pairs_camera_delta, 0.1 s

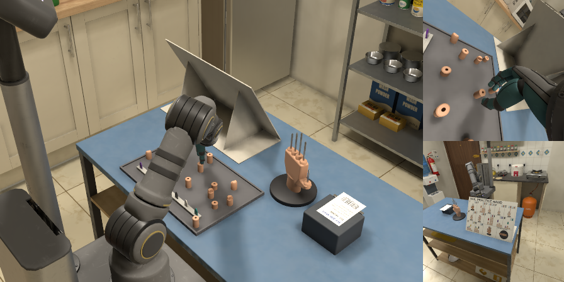R -30 47 1687, 0 81 59, -8 -59 80, 28, tips 13 19 104, 20 60 105, 5 60 105. Base. Camera 1111, 0 -80 -59

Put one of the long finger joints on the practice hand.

position x=+0 y=+0 z=+1 grip=+1 thumb thumb_x=+0 thumb_y=+0 thumb_z=+0 index index_x=+0 index_y=+0 index_z=+0 middle middle_x=+0 middle_y=-1 middle_z=-1 | base forward=+0 left=+0 turn_left=+0.0
